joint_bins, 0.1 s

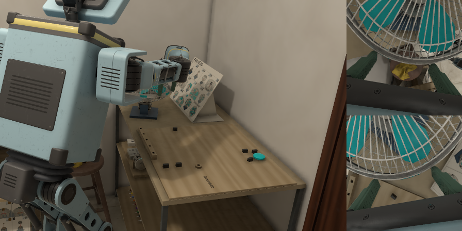R joints 106 14 -81 47 86 -85 -46, 664 -139 168, 3 14 -99, 98 -21 0, 104. L joints 97 10 -56 47 62 -95 -48, 663 136 168, 3 -13 -99, -98 -21 0, 104. Torso joints 437. Base. Camera -979 -849 754, 86 35 -37, 40 -91 7

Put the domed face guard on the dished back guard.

128 129 128 128 128 128 127 242 127 129 128 129 128 128 127 240 128 128 128 128
